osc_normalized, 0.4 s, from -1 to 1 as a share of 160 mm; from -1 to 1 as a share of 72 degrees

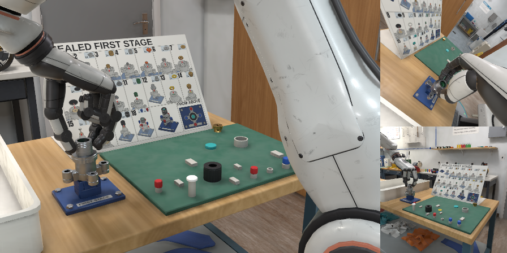R 623 52 122, 1 0 -100, 7 -100 0, 29, tips 21 42 177, 34 92 178, 9 93 178, -15 61 79, -31 60 72. Base. Camera -97 340 406, 75 -57 -32, -61 -80 0

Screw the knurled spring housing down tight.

[-0.001, 0.000, -0.002, -0.006, 0.004, 0.553, 0.52, 0.003, 0.005, 0.000, 0.000, 0.001, 0.000, 0.000, -0.005, 0.000, 0.003, -0.027, 0.088, 0.002, -0.021, 0.076, 0.000, 0.000, 0.000]
